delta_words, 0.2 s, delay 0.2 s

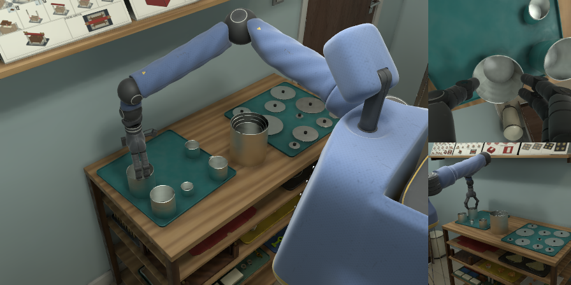R -297 1111 1235, 0 100 -1, 36 -1 -93, 76, tips 0 -50 177, 15 49 178, -15 48 178. Base. Camera 2081, 0 63 78, 100 1 0

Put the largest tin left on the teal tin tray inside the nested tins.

R right 1 up 10 away 1 close 15t500534492i500473495m500473495 B500500500
